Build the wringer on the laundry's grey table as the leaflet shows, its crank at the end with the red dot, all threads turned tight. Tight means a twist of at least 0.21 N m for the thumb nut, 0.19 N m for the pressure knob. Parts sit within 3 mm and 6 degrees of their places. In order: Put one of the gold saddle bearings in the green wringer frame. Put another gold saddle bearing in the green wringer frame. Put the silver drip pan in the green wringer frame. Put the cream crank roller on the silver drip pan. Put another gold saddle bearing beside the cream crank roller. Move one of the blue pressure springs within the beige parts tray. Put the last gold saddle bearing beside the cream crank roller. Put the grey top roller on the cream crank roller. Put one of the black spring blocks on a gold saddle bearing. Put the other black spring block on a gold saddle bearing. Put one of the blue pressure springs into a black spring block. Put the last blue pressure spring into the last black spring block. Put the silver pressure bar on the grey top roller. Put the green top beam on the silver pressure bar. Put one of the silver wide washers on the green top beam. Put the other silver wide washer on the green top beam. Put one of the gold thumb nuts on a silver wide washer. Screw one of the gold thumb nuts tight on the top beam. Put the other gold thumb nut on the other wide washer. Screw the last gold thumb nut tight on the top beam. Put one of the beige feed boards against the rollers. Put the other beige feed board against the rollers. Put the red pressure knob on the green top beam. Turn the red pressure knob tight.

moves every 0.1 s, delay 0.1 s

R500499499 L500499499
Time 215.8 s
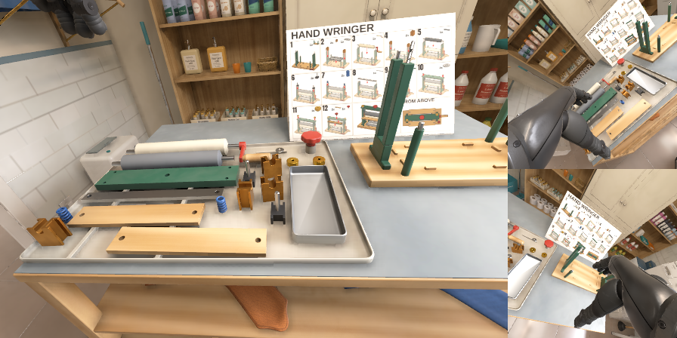C534 R564494310500600500525500597096t515488623i521606624m504606625r487607622l472604602e590498237 L458498298500600500475500403096t515512623i521394624m504394625r487393622l472396602e398505267 E515513

R500497498 L500497498
R500492497e499495500 L500493497e500495499
R500486495501500500500e499490498 L500487495501500500500e500489498
R499480495e498484496 L500481495e499484497
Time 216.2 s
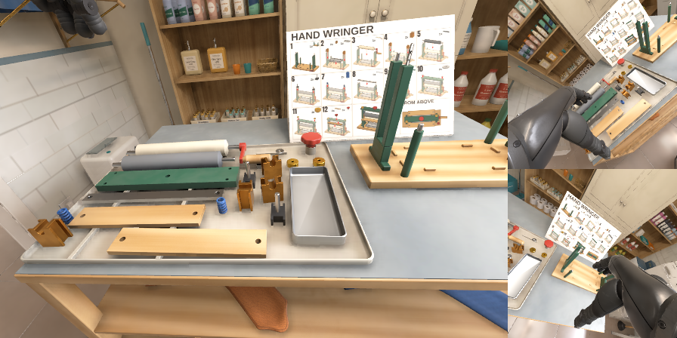C533 R564494310500600500525500597096t515488623i521606624m504606625r487607622l472604602e590499237 L459498299500600500475500403096t515512623i521394624m504394625r487393622l472396602e398506268 E515513

R500479496e497480496 L500479496501500500500e500481498
R500474497501500500500e494475495 L500475498e501477498
R500471498e492474496 L500471498e503476498
R500471498e490474496 L500471498e504476499
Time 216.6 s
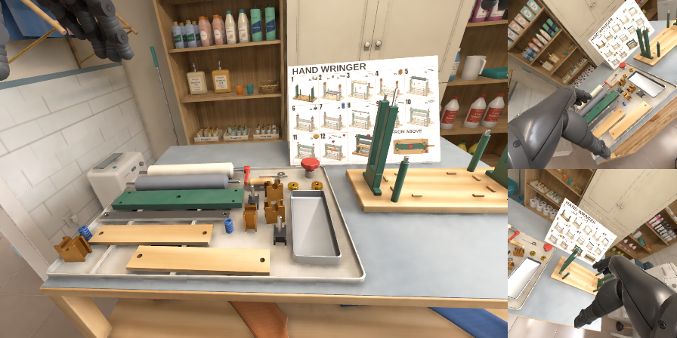C530 R566497316500600501525499597096t515488623i521606624m504606625r487607622l472604602e591503242 L461501306500600501475501403096t515512623i521394624m504394625r487393622l472396602e400510275 E515513

R500473499e490474496 L501472498e504477499
R500477499e493476495 L500477499e501479498
R501478499e494477496 L500477499e501480498
R501479499e495478496 L500479499e500480498
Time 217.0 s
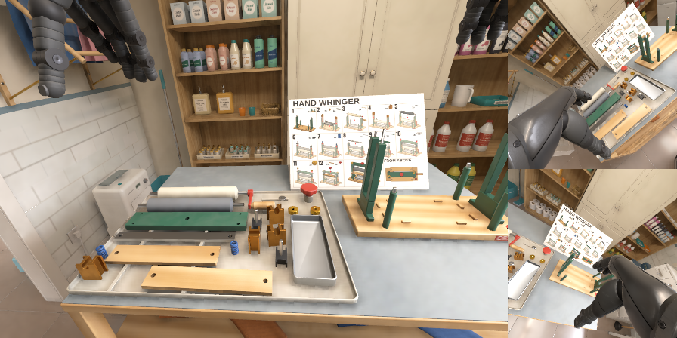C526 R569499324500600501526499597096t515488623i521606624m504606625r487607622l472604602e589505248 L463504314500600501474501403096t515512623i521394624m504394625r487393622l472396602e404513282 E515513

R501477499e494476496 L501477499e501479498
R500477499e493476496 L501476499e502479498
R500476499e492476497 L501476499e502479498
R501478499e494477497 L500478499e501480498
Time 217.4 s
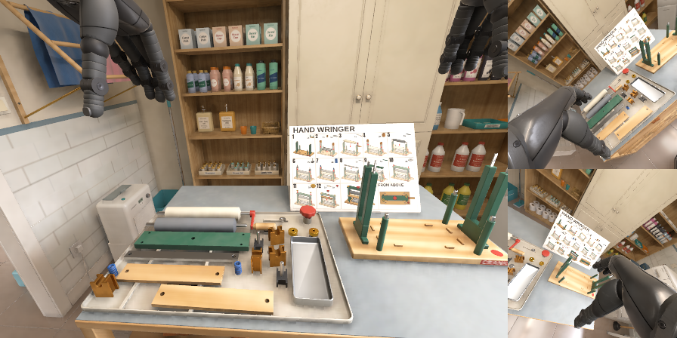C523 R571503332500600501526499597096t515488623i521606624m504606625r487607622l472604602e588507254 L465507322500600501474501403096t515512623i521394624m504394625r487393622l472396602e407516290 E515513

R501477500e493477497 L500477500e501479497
R501478500e493477497 L501477500e501479498
R500479499e493477497 L501478500e501480498
R501479499e494478497 L501479499e501481498
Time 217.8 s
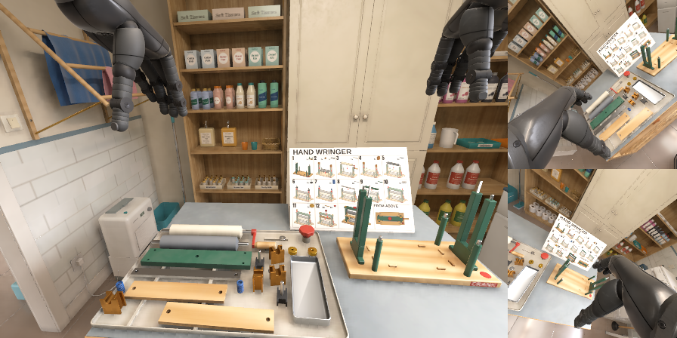C520 R573505338500600501526499597096t515488623i521606624m504606625r487607622l472604602e588510259 L467509328500600501474501403096t515512623i521394624m504394625r487393622l472396602e409520294 E515513

R501477499500500500500e492478498 L501477499e502480498
R501477500e492478499 L501477499e502480498
R500478500e492477499 L501477500e502479499
R500478500e493477498 L501478500e502479498
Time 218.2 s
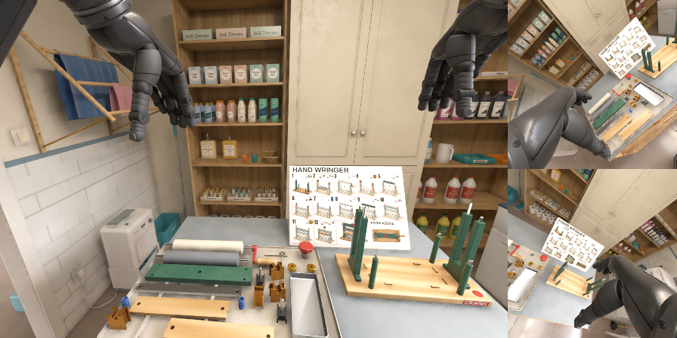C518 R575507344500600501526499597096t515488623i521606624m504606625r487607622l472604602e586510263 L469511334500600501474501403096t515512623i521394624m504394625r487393622l472396602e411521299 E515513

R501479499e495478498 L501478500e501480498
R501480499e495479499 L500479499500500500500e501481499
R501480499500500500500e495479499 L501479499e501481499
R501478500e493478500 L501479499e501480499
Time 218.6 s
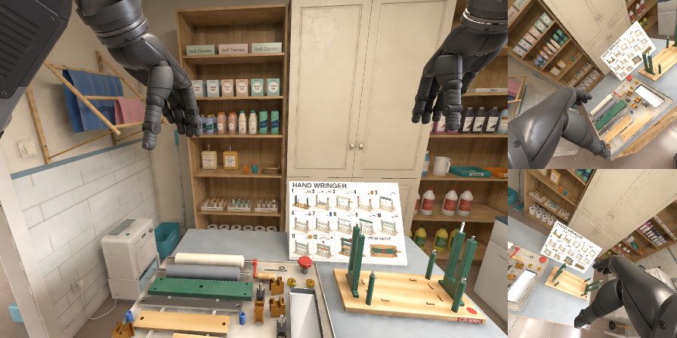C516 R576509348500600501526499597096t515488623i521606624m504606625r487607622l472604602e585512266 L470513338500600501474501404096t515512623i521394624m504394625r487393622l472396602e413524302 E515513

R501478500e493478500 L501478500e501479499
R501478500500500500500e494478500 L500478500e502479499
R500479499e495478500 L501478499e502479499
R501480499e498479500 L501480499e501480500
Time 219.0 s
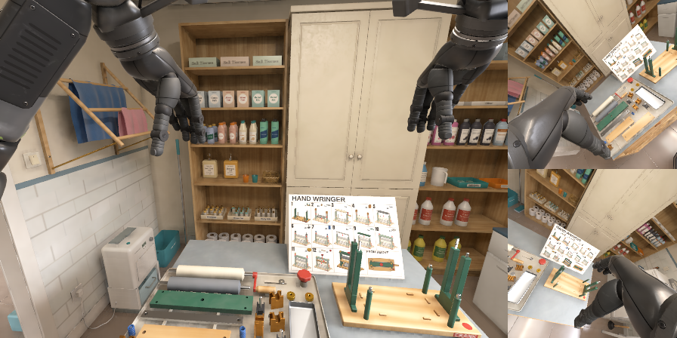C515 R577510352500600500526500597096t515488623i521606624m504606625r487607622l472604602e584513269 L471514342500600501474501404096t515512623i521394624m504394625r487393622l472396602e414525305 E515513

R501483499e503481499 L501483499500500500500e499482500
R501488499e505486499 L501488499e498486500
R501494499e503492500 L501493499
Re500498501
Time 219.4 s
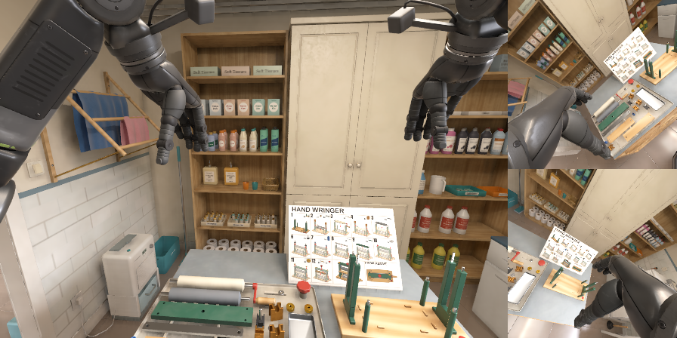C514 R577513354500600500526500597096t515488623i521606624m504606625r487607622l472604602e585514271 L472517344500600500474500403096t515512623i521394624m504394625r487393622l472396602e414526307 E515513

hold
R500498498500500500500
L500497498500500500500
hold
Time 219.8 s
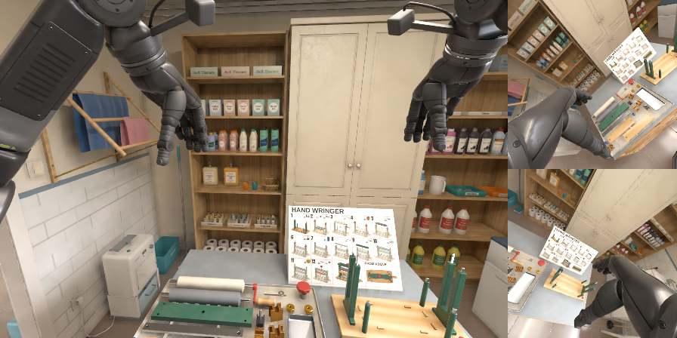C514 R577513354500600500526500597096t515488623i521606624m504606625r487607622l472604602e585514271 L471517344500600500474500403096t515512623i521394624m504394625r487393622l472396602e414526307 E515513

E499502
E492518
E480548
E466582
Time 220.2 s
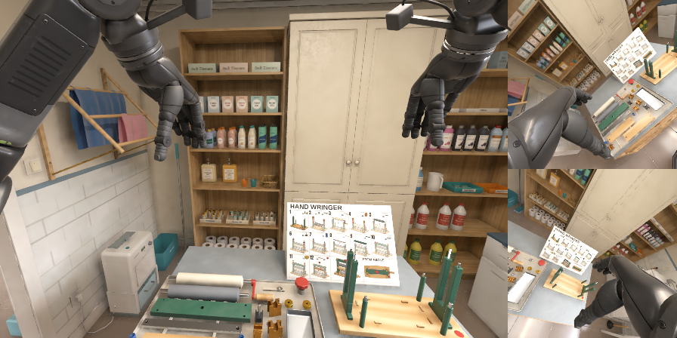C516 R575512355500600500525500597096t515488623i521606624m504606625r487607622l472604602e584513272 L470516344500600500475500403096t515512623i521394624m504394625r487393622l472396602e413525306 E515515

E455607
E451615
E456603
E469573
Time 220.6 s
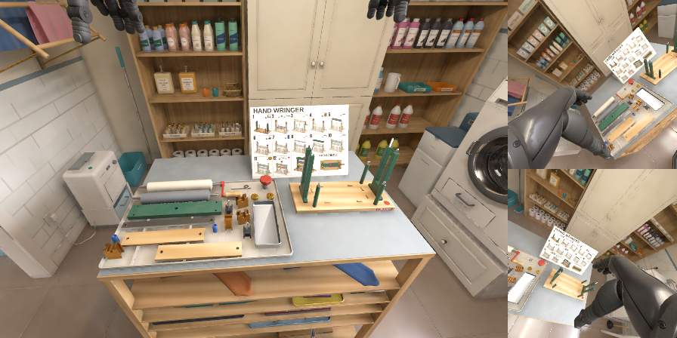C540 R552503367500600500508500600096t515488623i521606624m504606625r487607622l472604602e575503287 L450506338500600500492500400096t515512623i521394624m504394625r487393622l472396602e401515291 E505539

hold
hold
hold
hold
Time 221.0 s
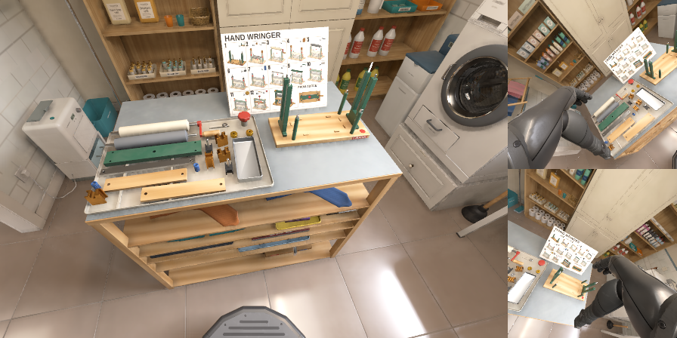C551 R541498373500600500500500600096t515488623i521606624m504606625r487607622l472604602e570499295 L441502336500600500500500400096t515512623i521394624m504394625r487393622l472396602e396511285 E500550

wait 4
R499498499501500502500
R496498501501500505500
R492498503502501508500
R489498504503501512500e508501499
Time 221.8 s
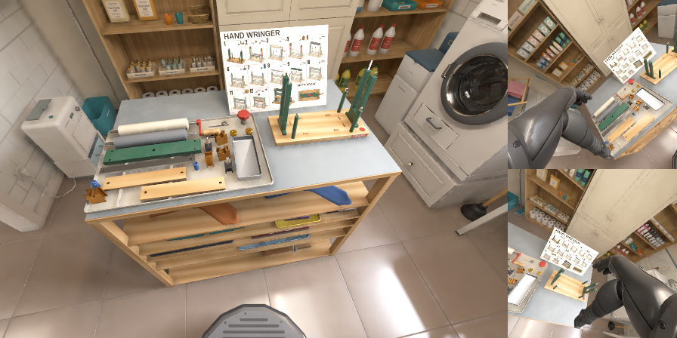C551 R540498374497600501500499600096t515488623i521606624m504606625r487607622l472604602e570499295 L441502336500600500500500400096t515512623i521394624m504394625r487393622l472396602e396511285 E500550

R485497504504502515500e512500498 L501499499
R483495504503502519500e513501498
R479493503502502523500e513503499
R477492503501503527500e515504499
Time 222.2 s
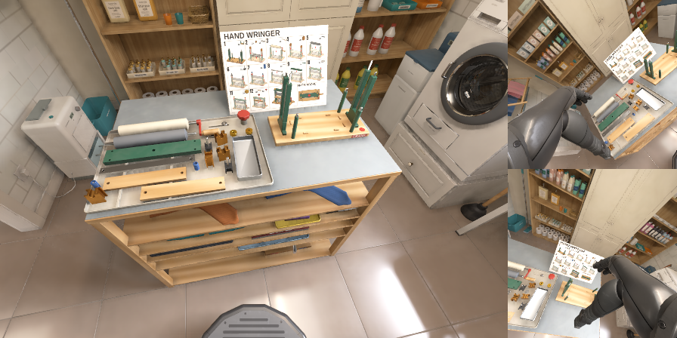C551 R532497376475597505503495600096t515488623i521606624m504606625r487607622l472604602e575500295 L441502336500600500500500400096t515512623i521394624m504394625r487393622l472396602e396511285 E500550

R474490501500504531500e517505498
R473487499497505535500e519505497
R474483497494505539500e520506497
R476480495490505543500e522506496
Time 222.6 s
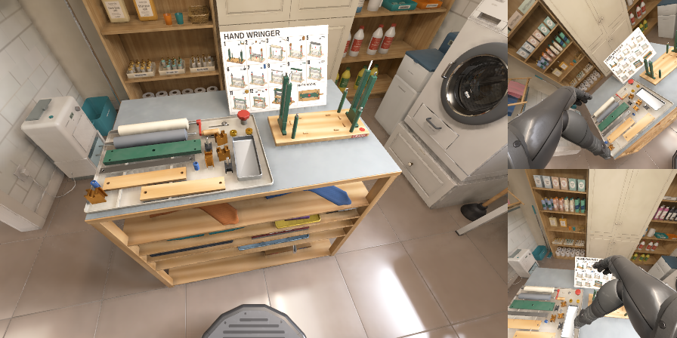C551 R521493377443582506509499600096t515488623i521606624m504606625r487607622l472604602e580501294 L441502336500600500500500400096t515512623i521394624m504394625r487393622l472396602e396511285 E500550

R480478495486506547500e523508496
R486475494481507550500e524509495
R494473495477507552500e525510494
R503472498472507556500e526510493
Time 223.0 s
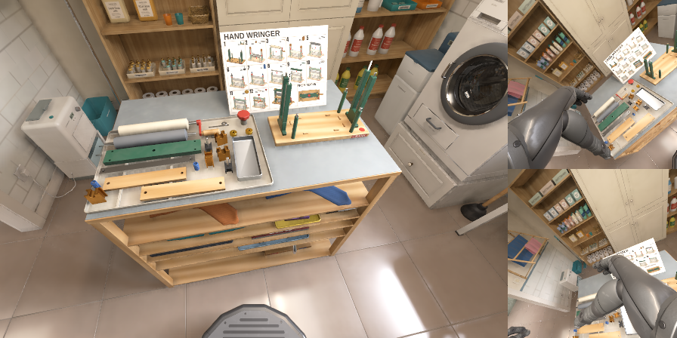C551 R511484376406535502511523597096t515488623i521606624m504606625r487607622l472604602e588504292 L441502336500600500500500400096t515512623i521394624m504394625r487393622l472396602e396511285 E500550

R513473501467506558500e526510492
R524476505463506560500e526511491
R534478507461505560500e525511489
R542480507461504560500e524510487
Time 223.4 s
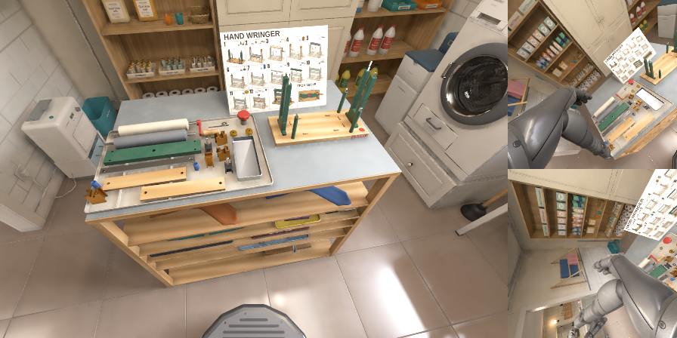C551 R515471377408462513485561578096t515488623i521606624m504606625r487607622l472604602e598508289 L441502336500600500500500400096t515512623i521394624m504394625r487393622l472396602e396511285 E500550

R547483506462503559500e523509486
R550488504463503558500e523508484
R551495503465503557500
R551506502465503555500
